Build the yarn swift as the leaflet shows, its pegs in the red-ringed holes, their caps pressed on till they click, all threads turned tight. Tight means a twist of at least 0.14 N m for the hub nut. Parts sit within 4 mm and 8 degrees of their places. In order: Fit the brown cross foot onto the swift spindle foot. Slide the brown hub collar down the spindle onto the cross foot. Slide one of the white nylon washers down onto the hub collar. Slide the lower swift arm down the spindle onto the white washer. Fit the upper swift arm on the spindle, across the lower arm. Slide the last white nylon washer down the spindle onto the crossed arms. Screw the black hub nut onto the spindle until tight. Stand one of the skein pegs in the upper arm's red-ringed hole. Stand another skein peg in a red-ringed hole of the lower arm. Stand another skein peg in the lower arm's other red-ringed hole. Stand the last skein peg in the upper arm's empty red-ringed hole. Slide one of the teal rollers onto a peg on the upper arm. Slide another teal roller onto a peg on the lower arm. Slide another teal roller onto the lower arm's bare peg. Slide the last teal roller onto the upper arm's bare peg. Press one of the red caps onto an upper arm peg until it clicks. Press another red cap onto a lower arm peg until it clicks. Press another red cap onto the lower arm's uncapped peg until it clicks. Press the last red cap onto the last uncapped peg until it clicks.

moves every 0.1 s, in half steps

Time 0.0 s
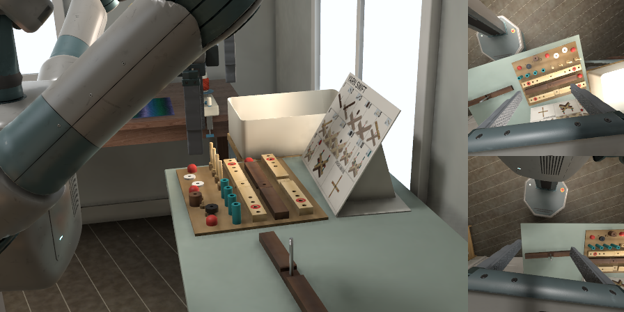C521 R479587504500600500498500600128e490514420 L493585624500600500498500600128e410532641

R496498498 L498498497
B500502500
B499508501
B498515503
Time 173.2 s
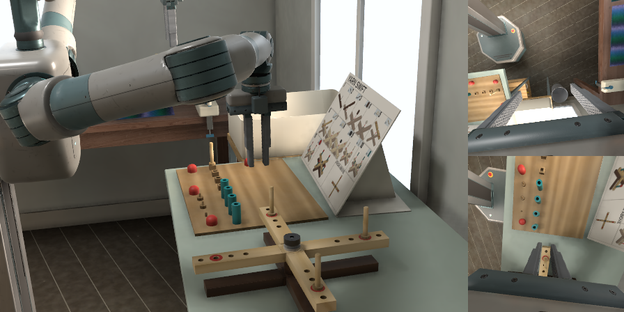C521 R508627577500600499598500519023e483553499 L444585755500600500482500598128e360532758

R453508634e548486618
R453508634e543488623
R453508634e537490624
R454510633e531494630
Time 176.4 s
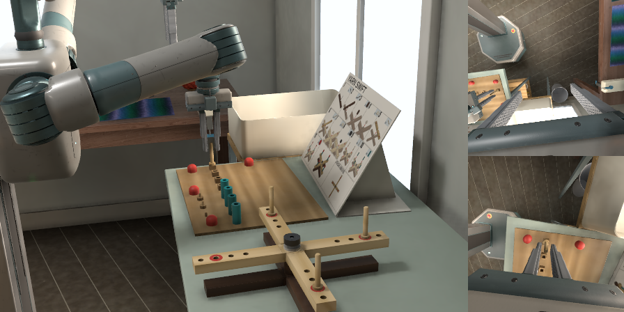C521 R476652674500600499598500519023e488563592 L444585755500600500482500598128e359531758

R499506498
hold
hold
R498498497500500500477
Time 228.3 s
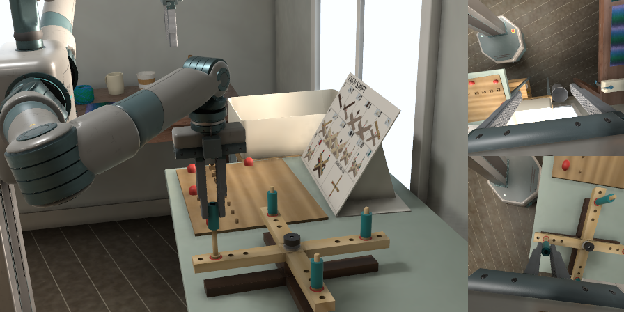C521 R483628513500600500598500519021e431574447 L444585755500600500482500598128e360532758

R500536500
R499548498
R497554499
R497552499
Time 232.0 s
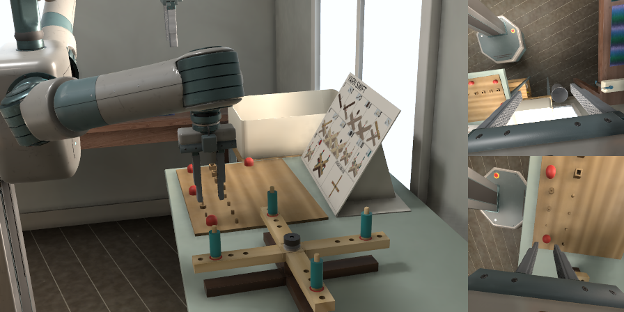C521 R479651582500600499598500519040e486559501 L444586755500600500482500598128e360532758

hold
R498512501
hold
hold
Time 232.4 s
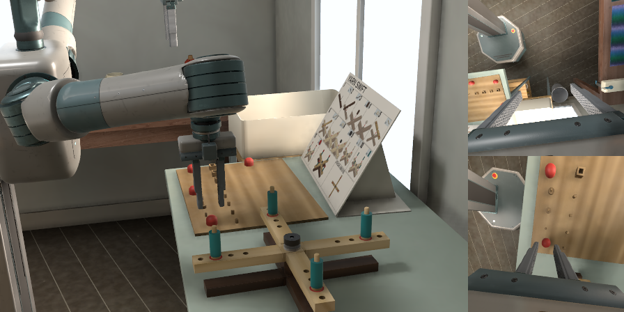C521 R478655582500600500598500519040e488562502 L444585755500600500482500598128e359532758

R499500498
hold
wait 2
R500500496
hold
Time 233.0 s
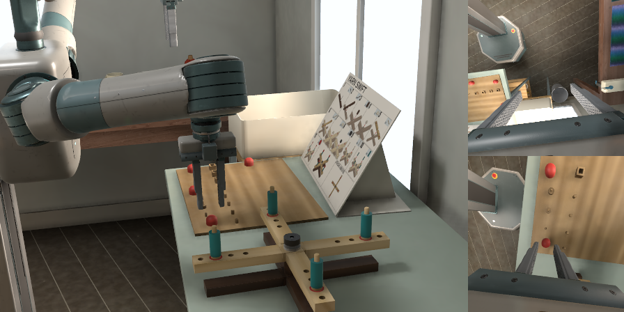C521 R479655582500600500598500519040e487562502 L444585755500600500482500598128e360532758

hold
hold
hold
R497508499
R497518499
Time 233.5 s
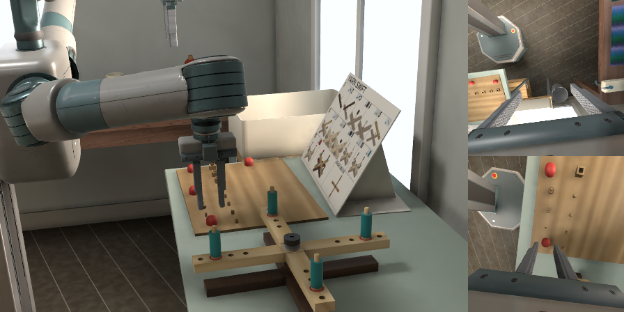C521 R479655582500600500598500519040e487562502 L444585755500600500482500598128e360532758

R497528499
R499532498
R499534498
R498532497
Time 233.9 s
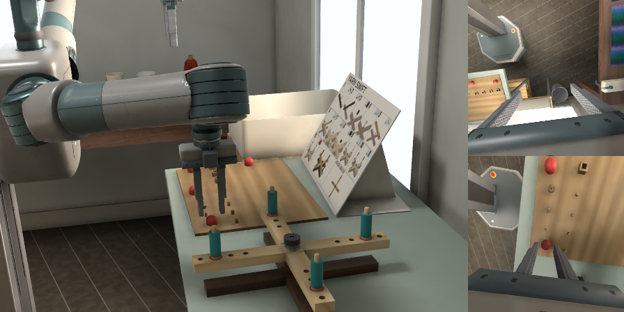C521 R479660582500600500598500519040e489566503 L444585755500600500482500598128e360532758

R498530497e506516506
R499526498
R497520499
R497512499
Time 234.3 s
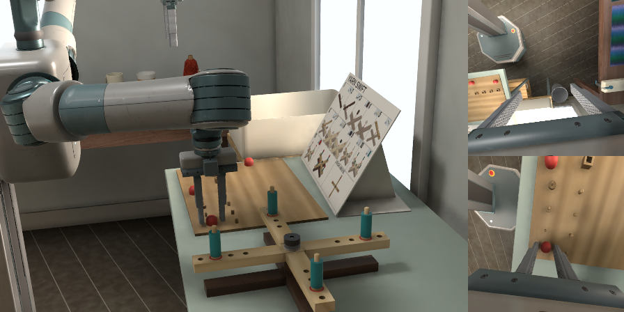C521 R479665582500600500598500519040e489569503 L444585755500600500482500598128e359532758

hold
R499502498
hold
R499500498500500500476
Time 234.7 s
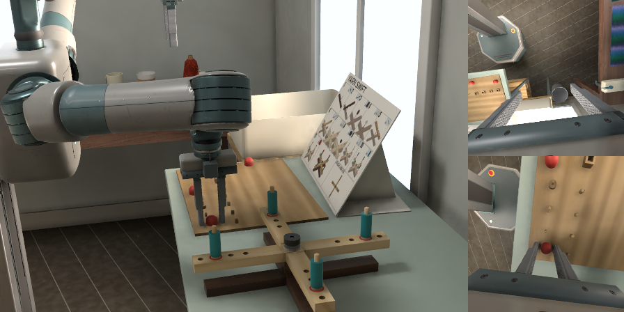C521 R478666582500600500598500519040e490569504 L444585755500600500482500598128e359532758

hold
hold
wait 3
R499476498
R499450498
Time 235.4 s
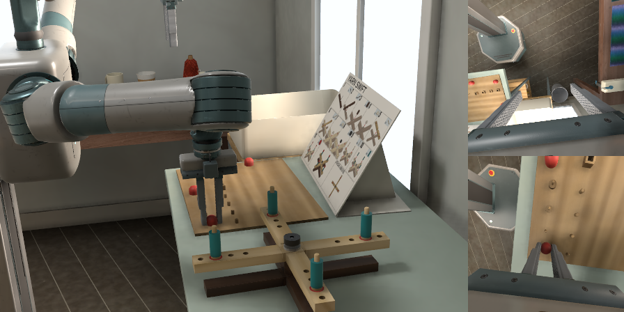C521 R479666582500600500598500519026e490569504 L444585755500600500482500598128e359532758

R504414495
R508390491e474432478
R525374479e463424464
R539372468e455430454
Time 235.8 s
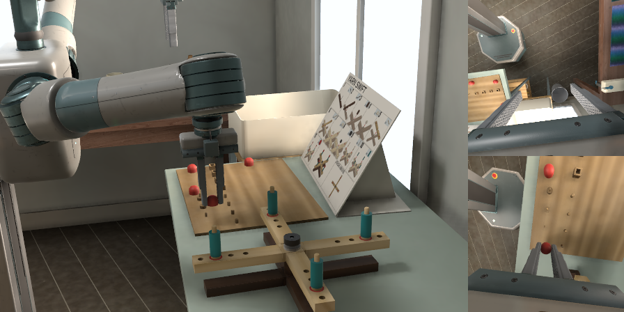C521 R480650581501600500598499519026e486559500 L444586755500600500482500598128e359532758

R561384451e451448443
R581400439
R597424428
R606444420
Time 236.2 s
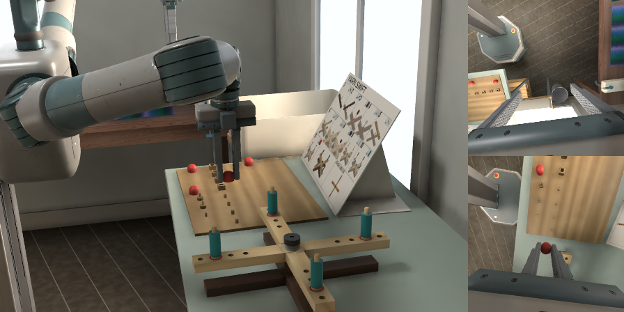C521 R492633573500600500598500519026e478553490 L444585755500600500482500598128e360532758

R613458416
R616468412e478508466
R617472411
R617474411
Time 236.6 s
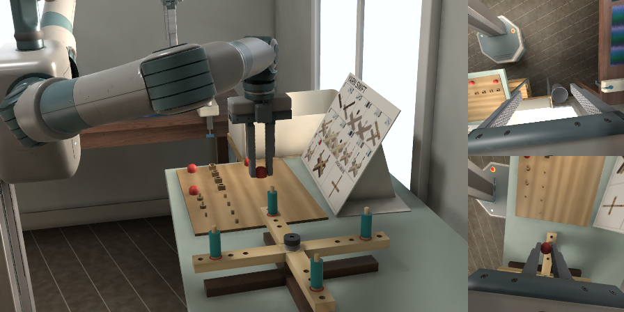C521 R511627560499600500598501519026e473554483 L444585755500600500482500598128e359532758

R618474413
R618474413
R618476413
R618476413e516502520
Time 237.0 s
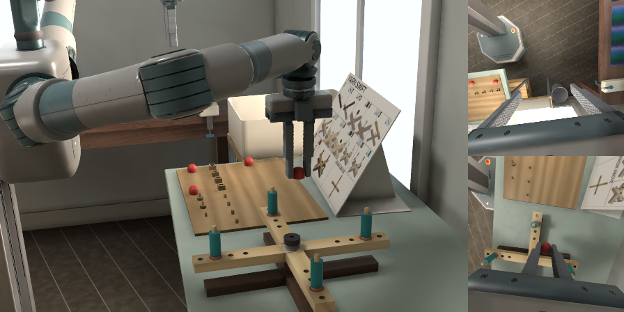C521 R530623546499600501598501519026e473556482 L444585755500600500482500598128e359532758

R618474413e522498529
R617474414e527498538
R612476419e533502545
R604484424e536506551
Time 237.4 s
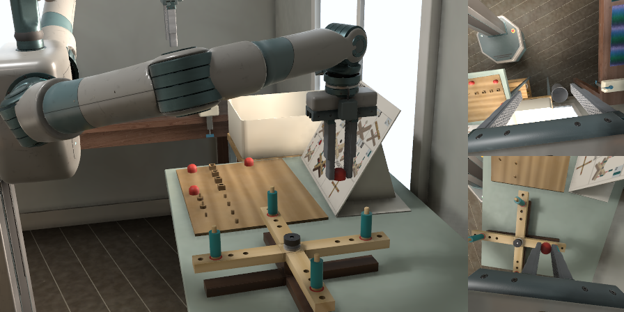C521 R549619532499600501598501519026e477556487 L444585755500600500482500598128e359532758

R578504443
R551522464
R524526482
hold
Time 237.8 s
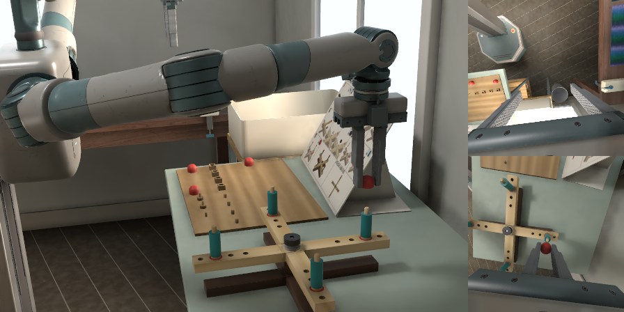C521 R559621525500600500598500519026e481558492 L444585755500600500482500598128e359532758

hold
hold
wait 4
R498498501
hold
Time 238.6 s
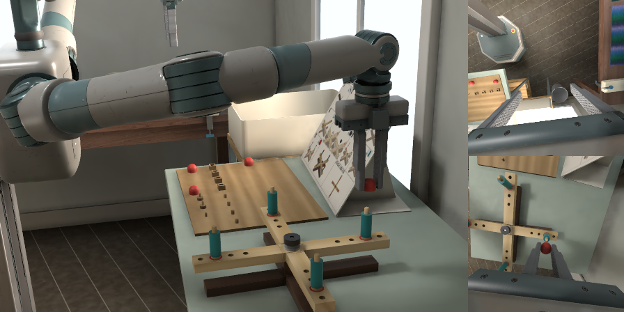C521 R560621525500600500598500519026e481558492 L444585755500600500482500598128e359532758

hold
hold
hold
R497510502
R497522506
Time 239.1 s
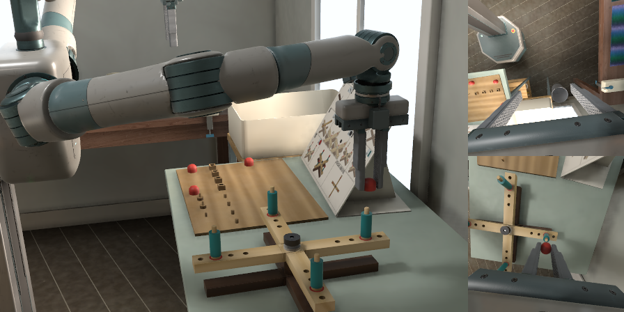C521 R560622525500600500598500519026e481558492 L444585755500600500482500598128e359532758

R497532506
R497534506
R498532504
R498530504
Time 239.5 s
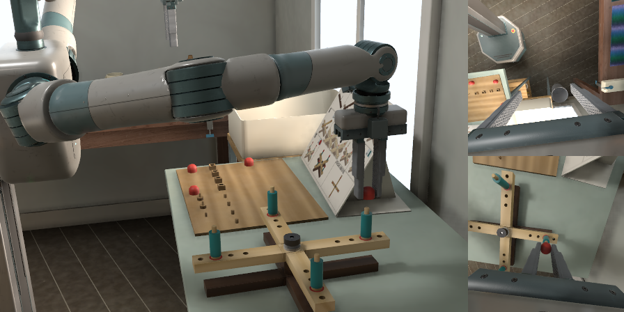C521 R560627526500600500598500519026e482561492 L444585755500600500482500598128e359532758

R498526501
R498520501
R497516499
R497514499
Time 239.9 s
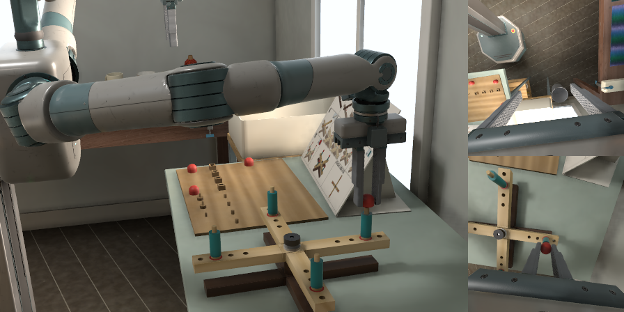C521 R560631527500600500598500519026e482563491 L444585755500600500482500598128e359532758

R497514499
R499514498
R499518498
R499524498
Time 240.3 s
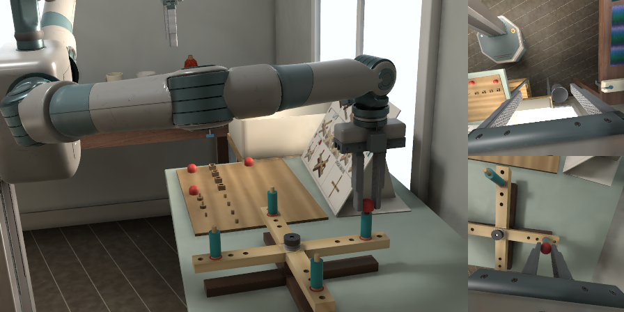C521 R560634527500600500598500519026e482564491 L444585755500600500482500598128e359532758

R497530499
R497532499
R496532498
R496530498
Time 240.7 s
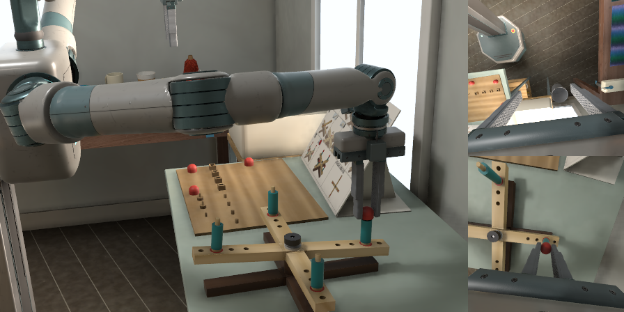C521 R560638527500600500598500519026e482566491 L444585755500600500482500598128e359532758

R496528498
R498526497
hold
hold
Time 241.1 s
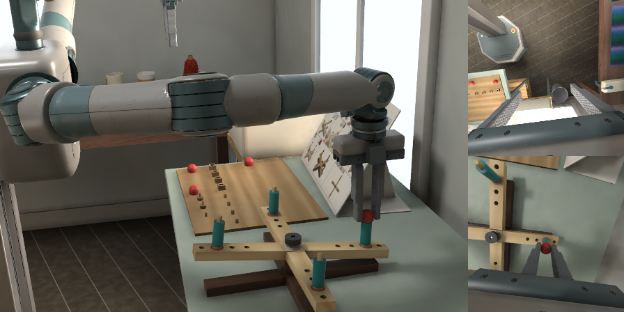C521 R560640527501600500598499519026e482567491 L443586755500600500482500598128e360532758

R495520496
hold
hold
R495510496
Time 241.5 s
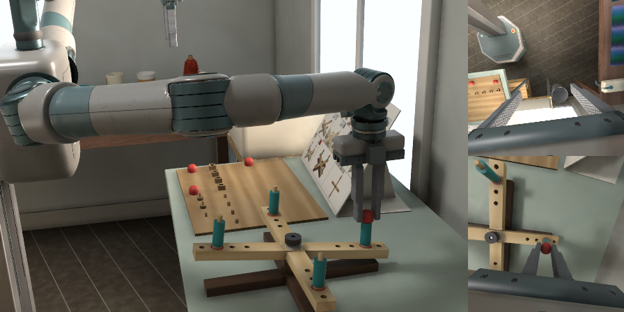C521 R560640527501600500598499519026e482567491 L444586755500600500482500598128e360532758

R495500496
R495492496
R497486495
R498480497
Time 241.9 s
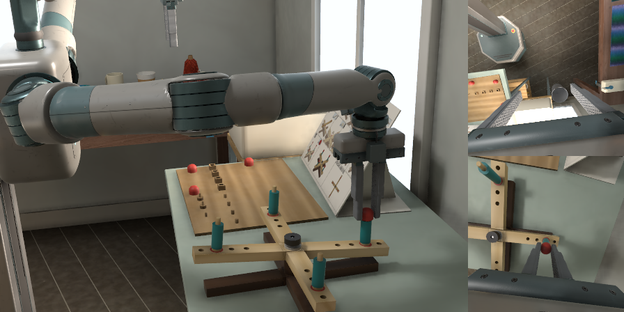C521 R560638527500600500598500519026e482566491 L444586755500600500482500598128e360532758

R496476498e501484506
R496472498
R497472499
R497478499
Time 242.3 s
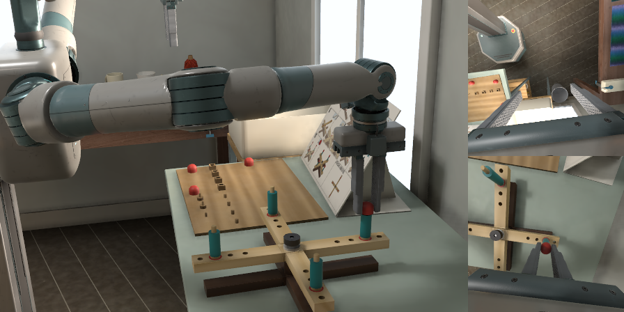C521 R560635527500600500598500519026e482564491 L444585755500600500482500598128e359532758

hold
hold
hold
hold
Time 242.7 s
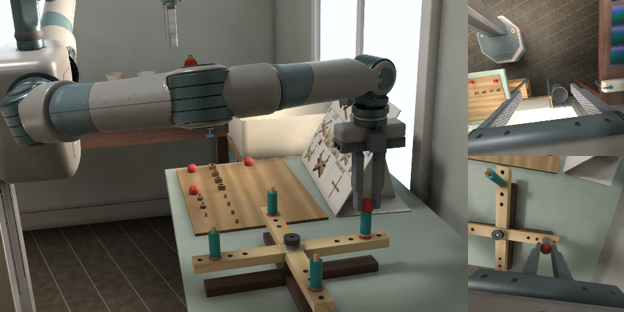C521 R560633527500600500598500519026e482563491 L444585755500600500482500598128e359532758

hold
hold
R499502498
R499506498
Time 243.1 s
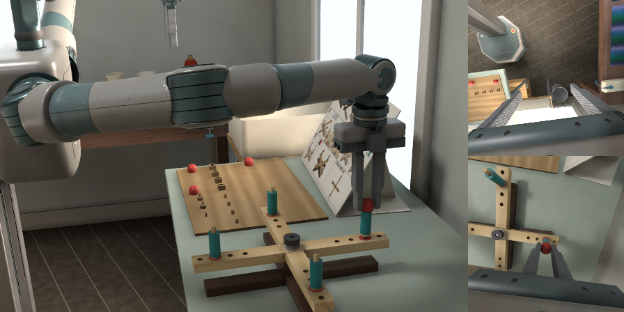C521 R560633527500600500598500519026e482563491 L444585755500600500482500598128e359532758

hold
R497504499
hold
hold
hold
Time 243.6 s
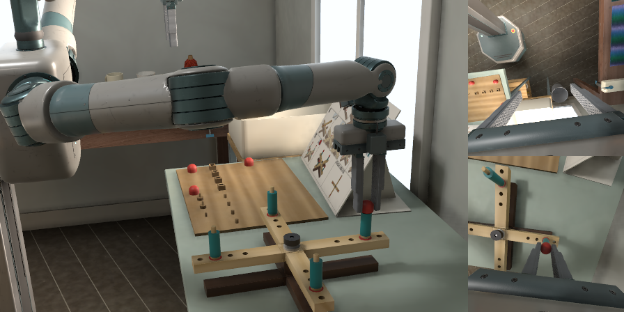C521 R560634527500600500598500519026e482564491 L444585755500600500482500598128e359532758

R499500498
R499502498
hold
R497502499
hold
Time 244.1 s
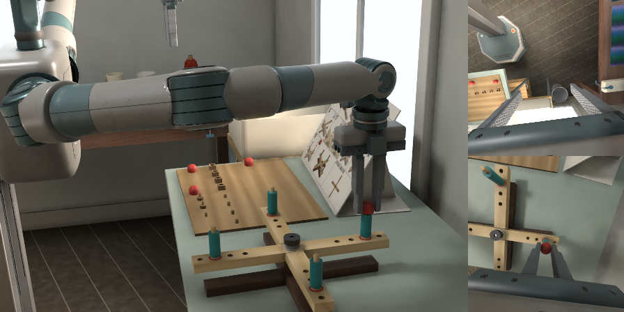C521 R560635527500600500598500519026e482564491 L444585755500600500482500598128e359532758

R497500499500500500515
hold
hold
hold
R497494499
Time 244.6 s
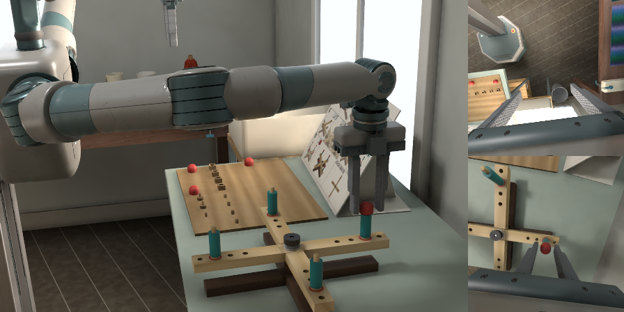C521 R560635527500600500598500519041e482564491 L444585755500600500482500598128e359532758

R497476499
R493456504
R478436522
R458430543
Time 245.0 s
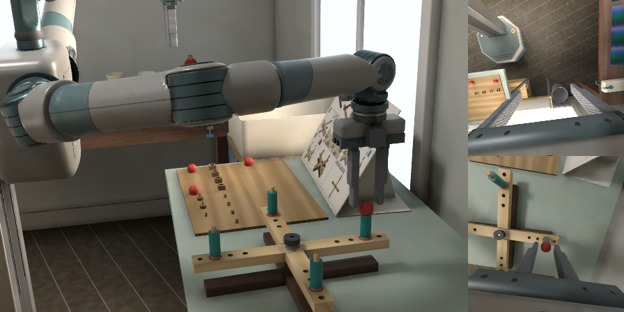C521 R559630528500600500598500519041e481562491 L444585755500600500482500598128e359532758

R435448568
R417478585
R406504596e492486493
R404516602e495488499
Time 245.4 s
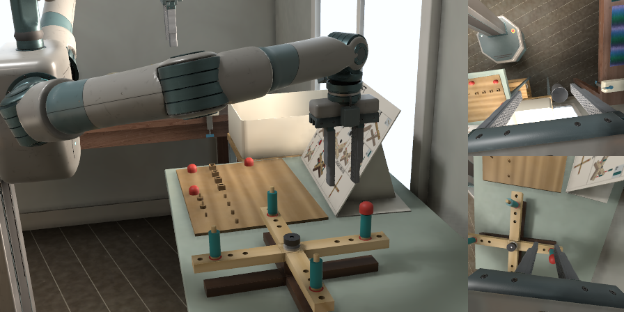C521 R548624540501600499598499519041e479558489 L444585755500600500482500598128e359532758

R402522603e502490508
R401524604e505490513
R401524604
R401522604
